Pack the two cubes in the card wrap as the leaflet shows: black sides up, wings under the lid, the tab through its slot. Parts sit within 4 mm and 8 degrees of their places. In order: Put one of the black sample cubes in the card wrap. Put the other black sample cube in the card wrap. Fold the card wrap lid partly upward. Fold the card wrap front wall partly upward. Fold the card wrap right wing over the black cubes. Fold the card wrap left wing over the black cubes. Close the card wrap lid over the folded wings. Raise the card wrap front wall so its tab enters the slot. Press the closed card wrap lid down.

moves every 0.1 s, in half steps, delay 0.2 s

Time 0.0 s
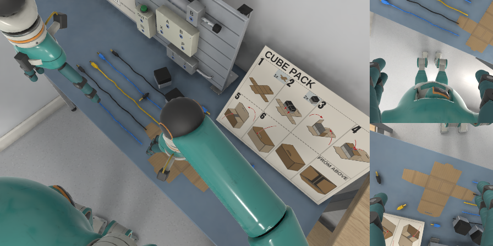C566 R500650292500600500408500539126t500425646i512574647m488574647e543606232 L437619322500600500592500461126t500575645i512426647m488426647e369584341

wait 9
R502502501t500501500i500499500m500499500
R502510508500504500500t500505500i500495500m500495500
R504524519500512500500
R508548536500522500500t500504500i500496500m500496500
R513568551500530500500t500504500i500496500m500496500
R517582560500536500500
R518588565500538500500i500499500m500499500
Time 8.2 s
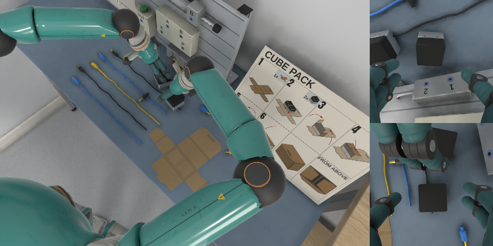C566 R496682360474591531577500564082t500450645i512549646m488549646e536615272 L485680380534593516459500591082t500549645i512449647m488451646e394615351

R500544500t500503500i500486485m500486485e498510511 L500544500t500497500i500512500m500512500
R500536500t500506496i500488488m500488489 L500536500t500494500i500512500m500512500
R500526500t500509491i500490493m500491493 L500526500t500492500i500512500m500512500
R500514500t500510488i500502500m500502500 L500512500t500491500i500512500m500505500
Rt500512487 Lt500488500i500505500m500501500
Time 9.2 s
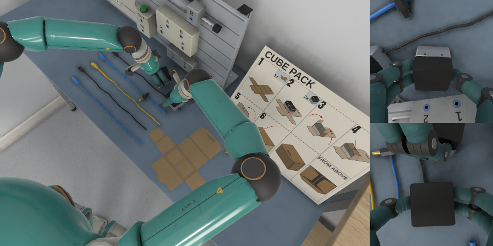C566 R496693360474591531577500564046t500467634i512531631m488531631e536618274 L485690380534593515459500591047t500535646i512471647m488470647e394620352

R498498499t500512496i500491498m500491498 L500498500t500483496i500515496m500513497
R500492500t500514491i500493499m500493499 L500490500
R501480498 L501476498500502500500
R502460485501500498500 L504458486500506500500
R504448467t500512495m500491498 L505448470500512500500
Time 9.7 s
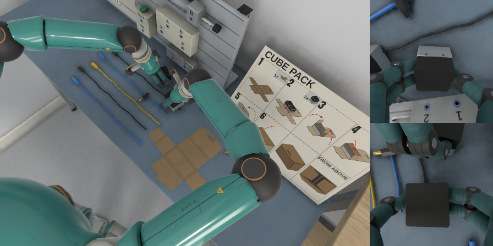C566 R496691360473591531577500564044t500466634i512527631m488527631e537618273 L485689380534593515460500592045t500534645i512473646m488473646e394619352

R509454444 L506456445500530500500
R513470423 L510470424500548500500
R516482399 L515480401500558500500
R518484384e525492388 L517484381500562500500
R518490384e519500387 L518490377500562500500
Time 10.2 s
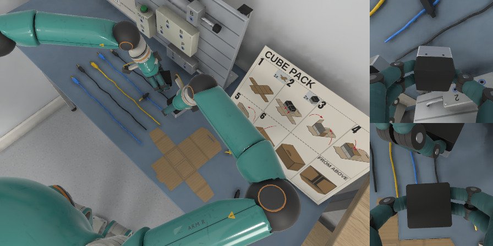C566 R499681343474591532577499564044t500466633i512528631m488528631e543613256 L487679363537593503492500600045t500535645i512473646m488473646e392614351

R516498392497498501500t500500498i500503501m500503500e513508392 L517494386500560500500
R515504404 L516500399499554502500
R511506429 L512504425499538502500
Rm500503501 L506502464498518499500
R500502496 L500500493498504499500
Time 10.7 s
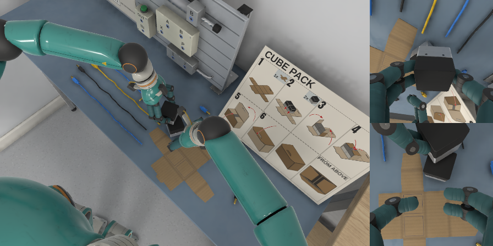C566 R504680316474591532576499565034t500473629i512525631m488525630e546615228 L492678334534593485541499591045t500535645i512473646m488473646e398616349

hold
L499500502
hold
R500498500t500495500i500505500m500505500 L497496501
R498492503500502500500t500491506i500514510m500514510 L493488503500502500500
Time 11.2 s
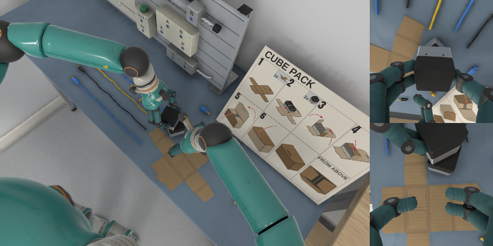C566 R504681316474592531576500565036t500473629i512526631m488526631e546615228 L492678333534593484543500590045t500534645i512473646m488473646e398616349

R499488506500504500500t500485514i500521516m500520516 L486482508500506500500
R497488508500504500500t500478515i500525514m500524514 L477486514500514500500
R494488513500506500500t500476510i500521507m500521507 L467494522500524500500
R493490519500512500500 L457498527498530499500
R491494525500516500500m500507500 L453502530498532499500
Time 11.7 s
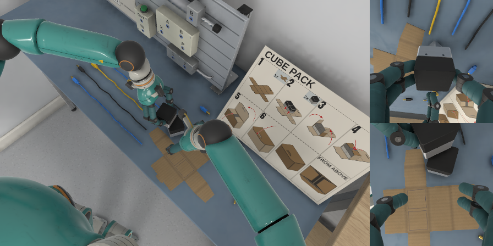C566 R504678317475592532578500562087t500449645i512554647m488553647e546614229 L487675336532593481552500585045t500534645i512473646m488473646e394616351

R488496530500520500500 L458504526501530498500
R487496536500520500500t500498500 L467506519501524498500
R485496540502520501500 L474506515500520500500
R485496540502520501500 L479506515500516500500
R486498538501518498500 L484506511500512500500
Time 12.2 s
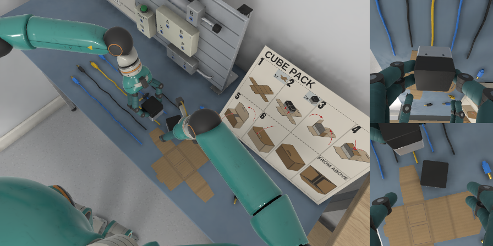C566 R500677326481591536588500547103t500439646i512559647m488560647e545612239 L477677342527592473572499570045t500534645i512473646m488473646e386621355

R487498532501514498500 L489504507500508500500
R491498522500508500500 L496502502500504500500
R496498514500506500500
R499500506
R499500502
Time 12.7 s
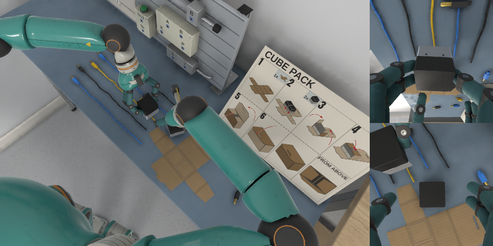C566 R497676334485591538593500537103t500439646i512559647m488560647e544611248 L474678343526592471576499565045t500534645i512473646m488473646e385622356

hold
hold
R499516502t500507500i500495500m500495500
R499532502t500513500i500489500m500489500
R499540502500502500500i500489500m500488500e501506510
R499542502t500508500i500489500m500488500e501506510
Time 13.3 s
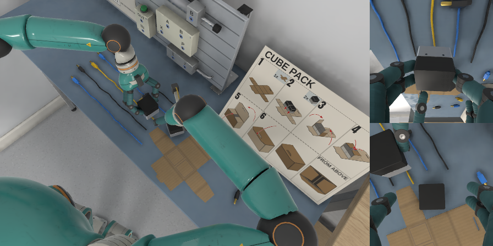C566 R497678334486591538593500536098t500442646i512557647m488557647e544612249 L474678343526592472576499565045t500534645i512473646m488473646e385622356

R500544500i500489494m500488494e501508510
R501544498t500503499i500489490m500488489
R500534500t500505497i500487485m500488485
R500526500t500508493i500489489m500490489
R500514500t500509490i500490493m500491494
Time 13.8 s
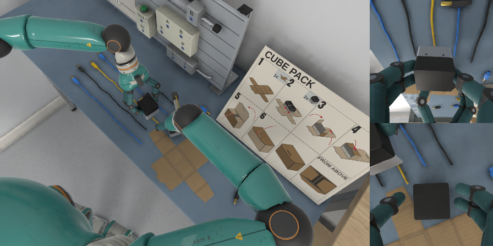C566 R497690335486591538593500536067t500453645i512538640m488537639e544614252 L474678343526592472576499565045t500534645i512473646m488473646e385622356

Rt500513486i500502500m500502500
Rt500510490m500504502
Rt500506497i500498499m500498499
Rt500499506i500491496m500491496
Rt500500507i500486494m500486494
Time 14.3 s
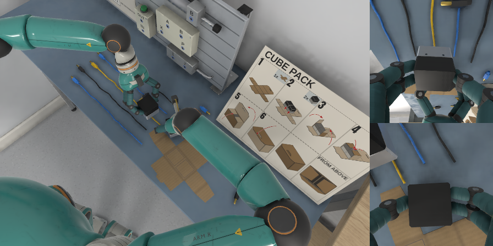C566 R497693335486591538593500536048t500468631i512533633m488533633e544615252 L474678343526592472576499565045t500534645i512473646m488473646e385622356

Rt500506504i500487495m500487495
Rt500510500i500492497m500492497
R500494500t500515493i500492499m500492499
R501486498t500515491
R501472491500498500500 L504498493
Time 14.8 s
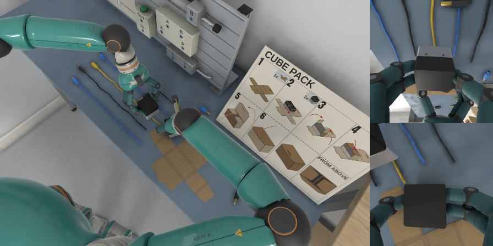C566 R497692335486591538593500536044t500463638i512524629m488525629e544615252 L474678343526592472576499565045t500534645i512473646m488473646e385622356

R504466479502494501500t500513494 L508500484
R509470459500490500500 L517502468
R517478442500484500500 L526504455
R519484427500480500500 L532506445
R522490419500480500500 L533506443498500499500
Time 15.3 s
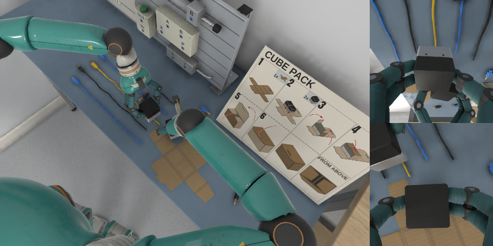C566 R499686328484591537591500541044t500464635i512526631m488526631e546614241 L477679339526592471576499565045t500534645i512473646m488473646e389622355

R520494426500482500500 L534508441
R516498437499484502500 L534506441
R513502445499484502500 L534506441
R514504447500486500500 L534506441
R513504452498488499500 L534506446
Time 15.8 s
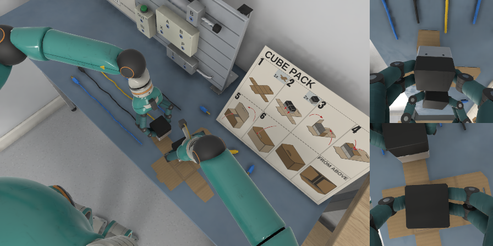C566 R505684309477591534583500556044t500464635i512526631m488526631e545617218 L487681323526592471576499565045t500534645i512473646m488473646e399622350

R509504459498488499500 L528506451498500499500
R507502469499490502500t500512496i500490496m500490496 L521504463
R505502480499494502500 L513502480
L505500492
hold
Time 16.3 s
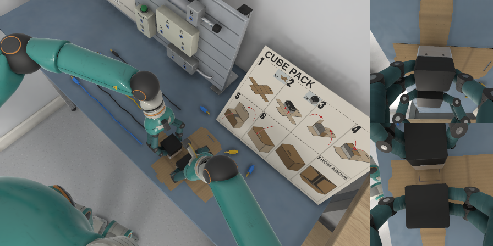C566 R508685298473591531577500564044t500464635i512526631m488526631e543619207 L495683310526592470576499565045t500534645i512473646m488473646e407623345

R500498500
hold
R500500500
R497508505 L502508497
R496518510498500499500 L507518493e509502494
R495522511497500501500 L507522493499500497500
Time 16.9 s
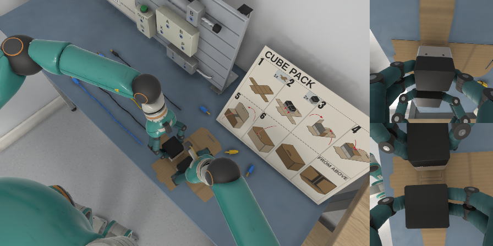C566 R508686297473591531576500565044t500464635i512525630m488526630e543619208 L495683310526592470576499565045t500534645i512473646m488473646e408623345

R495520508 L506520494
R497516505 L504518498
R500512504 L504512498
R499508502 L502508497
R499506502 L499506497
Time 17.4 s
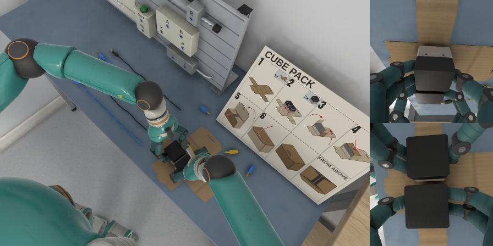C566 R507691300473592530576501565044t500464635i512525630m488526630e544619213 L497689308527591470576499565045t500534645i512473646m488473646e409625344

L499504497
R499502502 L501502498
hold
hold
Li500513497
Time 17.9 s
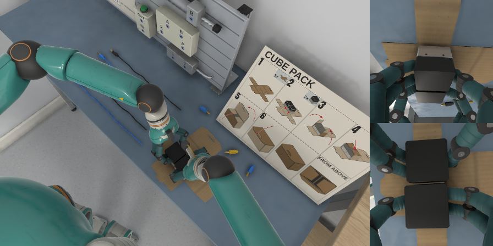C566 R507693300473592530576501565044t500464635i512525630m488526630e545619214 L497690308527591470576499565045t500534645i512473646m488473646e410626344

hold
Rt500508499i500493498m500493498 L500500500t500487497i500510498m500509498
R498498499t500503499i500497499m500497499 Lt500496499i500504499m500503499
Rt500499501i500501500m500501500 L500498500t500501500i500499500m500499500
R497496498t500498502i500502500m500502500 L502496501t500502500i500498500m500498500
R497494498t500497505i500504500m500504500 L502494501t500503500i500497500m500497500
R498486499t500496506i500504500m500504500 L500488500t500504500i500496500m500496500
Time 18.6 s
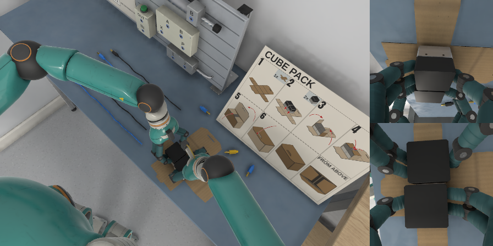C566 R506692300473592530576501565047t500462636i512526630m488526630e545619213 L497690308527591470576499565048t500536645i512472646m488471646e410626344

R500474500t500495507i500512510m500508507 L500480500t500505500i500491500m500492500
R500460500t500499501m500510509 L500468500t500501500i500493500
R502454501t500501498m500508508 L498462499
R509458508497500498500i500502502 L495466492504498500500i500498500
R517470518492500495500t500502497 L492474483513498501500
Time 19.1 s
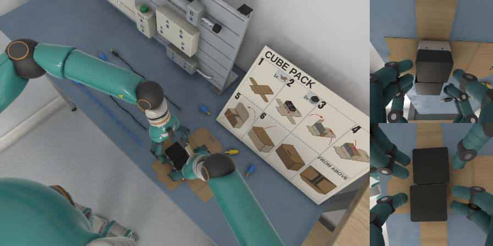C566 R506685300473592530576501565063t500457642i512539639m488537638e544618211 L497684308528591470576499565060t500540645i512464646m488464646e409622343

R526484530486500492500 L482484465528498504500
R536494541483498489500t500502498 L471494449540496504500
R543498548481498488500t500500499e508482585 L467504439546494502500
R545500552480500487500e505480583 L466514441544494501500
R544502551482500487500e499482582 L470526450539496501500
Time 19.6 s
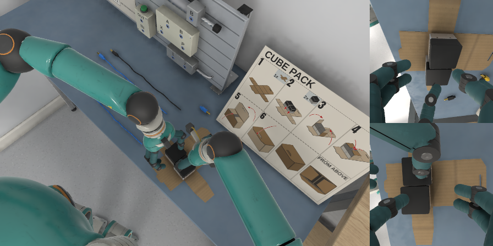C566 R513680308479596519576503565062t500460639i512540640m488539640e546615226 L492680299526596493575485565060t500540645i512463646m488463646e413606334

R542510550482498487500 L478536460532496501500
R543526548482498487500 L488524478518498502500
R540544546482500487500 L495508492
R532544536486500489500
R524536526491500492500
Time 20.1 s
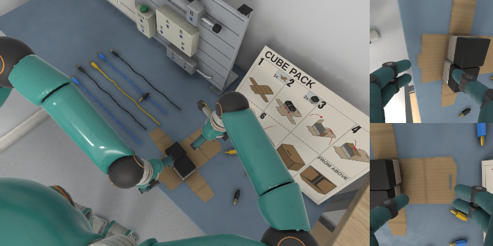C566 R525684321491600502576506565062t500460638i512540640m488539640e544613249 L486686290524595520573469561060t500540645i512463646m488463646e420598321

R513520513
hold
hold
R500498500500500500500
hold
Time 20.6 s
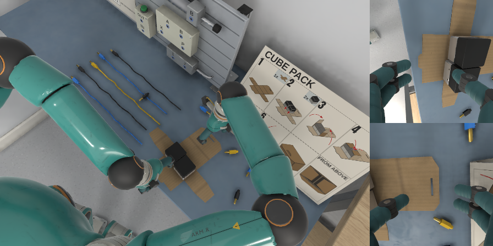C566 R529690326496600496576506565062t500460638i512540640m488539640e543615255 L486686290524595520573469561060t500540645i512463646m488463646e420598321

R499502502t500502498i500495494m500496494 L500502500t500496500i500504500m500504500
R499512502t500511492i500488491m500488491 L500512500t500488500i500512500m500512500
R499522502t500512492i500488492m500488492 L500524500
R499528502t500509493i500490495m500489495 L500530500t500488500i500511500m500511500
R499530502t500504497i500493498 L500530500t500495499i500504499m500504499
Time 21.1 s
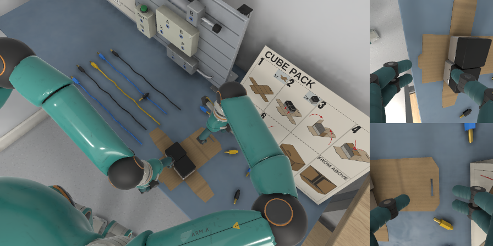C566 R529692326496600496576506565048t500466634i512531634m488531633e543615256 L486688290524595520573469561047t500533645i512469647m488469646e421600321

R499524502t500502499i500496499 L500524500t500498500i500503500m500502500
R499518502t500502500m500498500 L500518500t500495499i500504499m500504499
R500514500t500503500 L502514501t500488497i500510498m500509498
R500512500 L502512501t500498500i500501500m500501500
R500510500 L500510500t500493498i500506499m500506499
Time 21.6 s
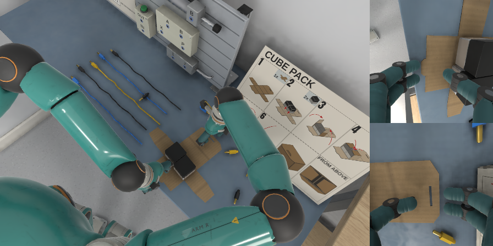C566 R528698326495600496576506565033t500473629i512523631m488523630e544618257 L486694290524595520573469561029t500524645i512477646m488477646e423603321

R500506500 Lt500506502i500496501m500496501
L500502500m500497501
hold
R498500499 L502500501i500497501
R496500495 L503502502m500497501
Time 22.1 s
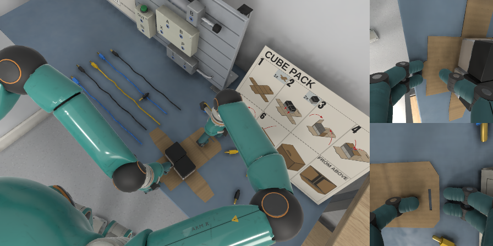C566 R528700326495600496576506565031t500475629i512523631m488523630e544618258 L487696290524595520573469561026t500523645i512479646m488479645e423604321

R494500494 L505502503i500497501
R493500493 L506502506m500497501
R493500493 L509504508i500498501m500498501
R493500493 L511502509
R493498496502500497500e499490494 L506500506m500499501
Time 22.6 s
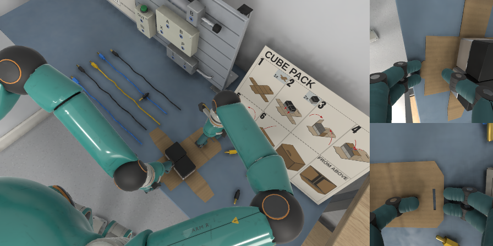C566 R527700325496600496576506565031t500475629i512524631m488523631e544618257 L487695290524595519573469561030t500524645i512477646m488477646e423604321

R495496497505500492500 L504498505502500497500i500500501m500500501
R495492497510500487500i500497499m500497499 L502492504m500501501
R495490497511500486500i500496499 L503488502505500496500i500502500
R495484497503500495500m500496499 L503482502506500494500i500504499m500504500
R493478496494500506500i500495499 L503478502507500493500i500505499m500505499
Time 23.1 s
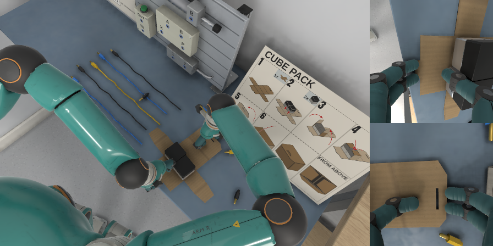C566 R526699324503600502576496565033t500475629i512525631m488525631e544616254 L488694291525595520573468561034t500524645i512473648m488473648e423603321

R493474493489500514500m500495498 L506476506508500491500i500506498m500506498
R491472492487498518500i500494498 L507474507506500490500i500506498m500507498
R486472492486498519500m500494498 L511474509506500490500i500507498e492492505
R485474490485500517500i500494498m500494498 L513474513509500489500i500507498m500507498e495500508
R484478488485500517500i500494498m500494498 L515478514509498489500i500508498m500508498e497504508
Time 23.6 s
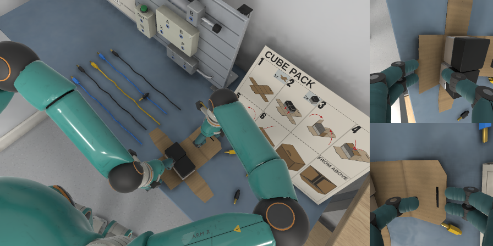C566 R525692323495600496576506565032t500475629i512525631m488525631e544615254 L489688292531592525571461558033t500524645i512474647m488474647e421599320

R482480487485500517500 L517482515508498491500e499504506
R482486487488500516500 L518488516507500493500m500507499e500508507
R486488489490498513500m500498500 L515490514507500493500e499508509
R499482494495496508500i500499501 L502484508503500495500i500501501m500499500
R512476496502490501500i500501501m500501501 L489476503499502502500i500499502m500497501
